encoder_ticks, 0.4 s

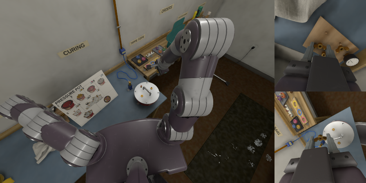R joints 10 16 7 123 0 8 70, 465 -259 318, 41 -7 -91, -90 -20 -39, 43. L joints 52 77 2 74 0 27 92, 355 565 33, 1 1 -100, 58 82 1, 43. Torso joints 823. Base. Camera 8 -11 882, 49 -10 -87, -20 -98 0
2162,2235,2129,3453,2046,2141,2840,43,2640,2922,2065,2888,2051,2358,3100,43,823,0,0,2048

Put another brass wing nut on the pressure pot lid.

2161,2235,2129,3452,2033,2142,2788,33,2640,2914,2066,2894,2050,2360,3101,33,823,0,0,2048
